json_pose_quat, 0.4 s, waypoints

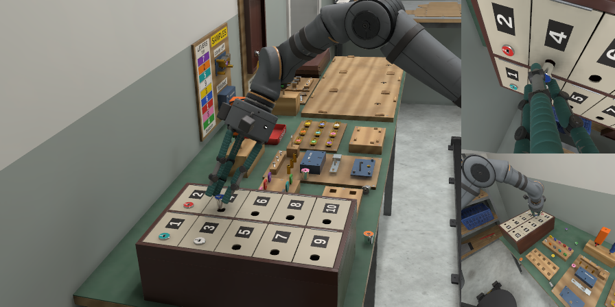R 716 107 178, 34 45 -82, -51 -65 -57, 28. Base. Camera 315 1107 755, 31 -85 -41, -95 -32 -6
{"arm": {"position": [0.716, 0.107, 0.178], "rotation": [0.281, -0.902, 0.313, -0.092], "gripper": 0.028}, "base": [0.000, 0.000, 0.000]}

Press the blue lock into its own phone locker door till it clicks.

{"arm": {"position": [0.716, 0.107, 0.158], "rotation": [0.281, -0.902, 0.313, -0.093], "gripper": 0.026}}
